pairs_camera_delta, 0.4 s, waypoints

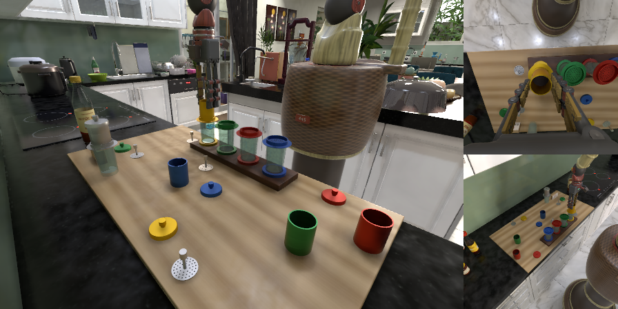R -83 -179 736, -1 90 43, 70 31 -65, 47. Camera 341, 1 -90 -43

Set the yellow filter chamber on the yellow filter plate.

position x=+0 y=+1 z=+0 rotation rx=+0.2 ry=-0.5 rz=+0.0 grip=+12
